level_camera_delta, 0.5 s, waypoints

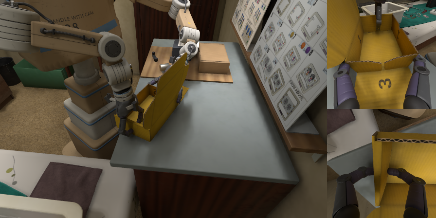R -101 519 464, 13 99 -6, 48 -1 88, 21, tips 0 -18 128, 0 20 129. L -2 493 642, -49 47 -73, -83 0 56, 126, tips 0 81 143, 0 -80 144. Base. Camera 535, 0 67 74, 100 -1 0

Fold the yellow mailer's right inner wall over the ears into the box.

R498523499489499506485t500515493i500477489 L501501500500499500500t500480507i500519507
